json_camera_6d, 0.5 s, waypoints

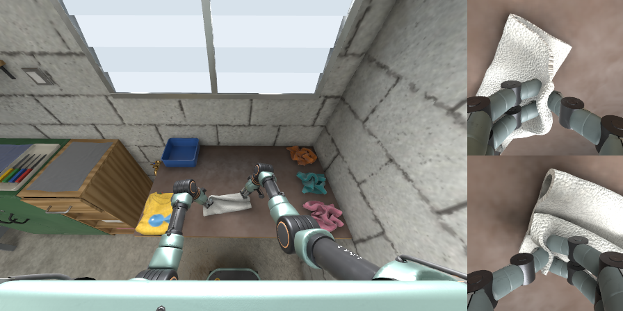R 72 221 882, -28 64 72, -82 23 -52, 0, tips 0 -5 141, 12 9 145, -12 9 145. L -138 238 827, 24 45 86, -64 -59 49, 3, tips 0 9 143, 12 -11 146, -12 -11 145. Base. Head 0 50. Camera 857, 0 -64 -77
{"right": {"position": [0.072, 0.221, 0.882], "rotation": [0.504, 0.732, -0.458, -0.818, 0.235, -0.525], "gripper": 0.000, "thumb": [0.000, -0.005, 0.141], "index": [0.012, 0.009, 0.145], "middle": [-0.012, 0.009, 0.145]}, "left": {"position": [-0.138, 0.238, 0.827], "rotation": [-0.733, 0.666, -0.141, -0.635, -0.594, 0.493], "gripper": 0.003, "thumb": [0.000, 0.009, 0.143], "index": [0.012, -0.011, 0.146], "middle": [-0.012, -0.011, 0.145]}, "base": [0.000, 0.000, 0.000], "head": [0.001, 0.874]}

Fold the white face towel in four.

{"right": {"position": [0.072, 0.221, 0.882], "rotation": [0.504, 0.733, -0.457, -0.818, 0.235, -0.525], "gripper": 0.000, "thumb": [0.000, 0.016, 0.128], "index": [0.012, -0.011, 0.135], "middle": [-0.012, -0.011, 0.134]}, "left": {"position": [-0.145, 0.201, 0.855], "rotation": [-0.742, 0.654, -0.145, -0.645, -0.639, 0.420], "gripper": 0.000, "thumb": [0.000, -0.015, 0.128], "index": [0.012, 0.011, 0.134], "middle": [-0.012, 0.010, 0.135]}, "base": [0.000, 0.000, 0.000], "head": [0.001, 0.872]}
